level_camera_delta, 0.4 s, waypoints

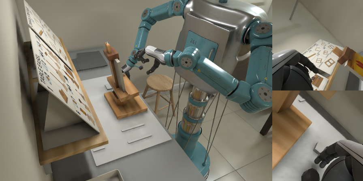R -55 858 1238, 0 100 0, -94 0 -33, 62, tips 15 8 125, 21 84 126, 4 86 126. L 48 458 801, -50 82 29, 71 58 -41, 48, tips 15 -4 124, 15 -89 125, 6 -44 74. Camera 895, 3 60 80, 100 -5 0

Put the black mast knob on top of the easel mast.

R500508500500500500471t500516500i500486500m500486500 L499500500500500500501t500499500i501500500m500500501
